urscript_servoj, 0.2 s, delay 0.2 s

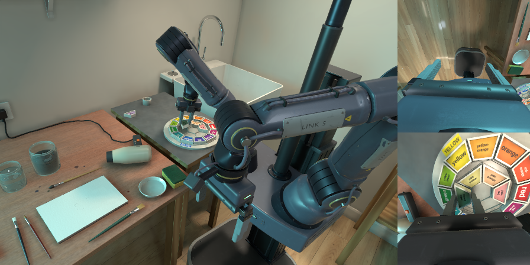R joints 18 35 -96 128 66 53 -40, 66 -497 65, 9 -6 -99, -93 36 -11, 35. L joints -26 18 -3 92 -18 78 27, 427 127 278, 0 0 -100, 0 -100 0, 110. Torso joints 457. Base. Camera 715 363 720, -55 -63 -55, -79 60 10
servoj([0.3114, 0.6161, -1.6811, 2.2379, 1.1583, 0.9299, -0.7014]) # right
rq_move(174) # right
servoj([-0.4516, 0.3181, -0.0591, 1.6054, -0.3104, 1.3675, 0.4795]) # left
rq_move(0) # left
set_torso([0.457])
set_base([0.000, 0.000, 0.0000])

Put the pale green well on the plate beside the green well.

servoj([0.3131, 0.6092, -1.6677, 2.2555, 1.1689, 0.9141, -0.7297]) # right
rq_move(188) # right
set_base([0.000, 0.000, 0.0001])
